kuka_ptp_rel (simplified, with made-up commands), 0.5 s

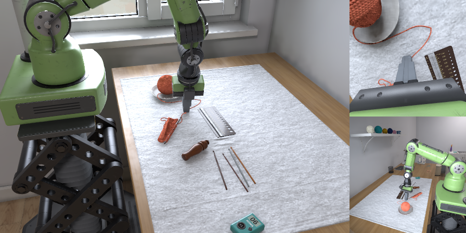R joints -3 60 -17 114 -29 6 96, 388 22 17, 4 24 -97, 99 -15 0, 0. Torso joints 221. Camera 133 -842 584, 20 81 -56, 97 -24 0

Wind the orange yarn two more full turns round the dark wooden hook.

PTP_REL {A1 -3.42, A2 -1.07, A3 -1.42, A4 10.60, A5 -0.81, A6 -6.72, A7 -10.46}
